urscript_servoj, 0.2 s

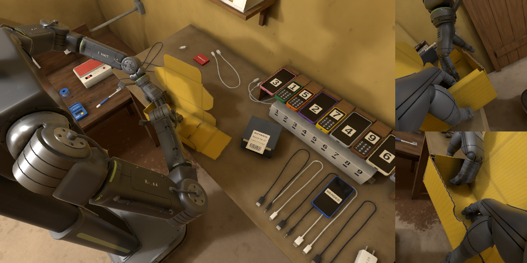R joints 29 31 -70 111 25 -65 31, 368 -16 872, -13 -7 -99, 74 66 -14, 81, tips 13 -11 103, 18 89 104, 3 89 106, -11 90 102, -23 88 86. L joints 45 52 -84 101 -83 34 132, 381 109 879, -12 -16 -98, -23 97 -13, 23, tips 13 -21 104, 15 -57 105, 3 -56 105, -10 -56 101, -24 -55 92. Torso joints 851. Base. Camera 167 -533 1668, 29 46 -84, 77 -64 -9
servoj([0.5089, 0.5473, -1.2292, 1.9454, 0.4351, -1.1405, 0.5484]) # right
rq_move(0) # right
set_thumb([0.013, -0.011, 0.103]) # right
set_index([0.018, 0.089, 0.104]) # right
set_middle([0.003, 0.089, 0.106]) # right
set_ring([-0.011, 0.090, 0.102]) # right
set_little([-0.023, 0.088, 0.086]) # right
servoj([0.7854, 0.9048, -1.4613, 1.7654, -1.4411, 0.5999, 2.3075]) # left
rq_move(181) # left
set_thumb([0.013, -0.021, 0.104]) # left
set_index([0.015, -0.057, 0.105]) # left
set_middle([0.003, -0.056, 0.105]) # left
set_ring([-0.010, -0.056, 0.101]) # left
set_little([-0.024, -0.055, 0.092]) # left
set_torso([0.851])
set_base([0.000, 0.000, 0.0000])

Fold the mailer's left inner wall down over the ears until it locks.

servoj([0.5194, 0.5237, -1.2401, 1.8830, 0.4882, -1.1666, 0.5306]) # right
set_thumb([0.013, -0.010, 0.104]) # right
set_middle([0.003, 0.089, 0.108]) # right
servoj([0.8378, 0.9110, -1.5092, 1.8386, -1.6631, 0.5737, 2.5598]) # left
rq_move(88) # left
set_thumb([0.013, -0.005, 0.103]) # left
set_index([0.017, -0.071, 0.105]) # left
set_middle([0.003, -0.075, 0.104]) # left
set_ring([-0.010, -0.071, 0.102]) # left
set_little([-0.023, -0.072, 0.091]) # left
set_torso([0.850])
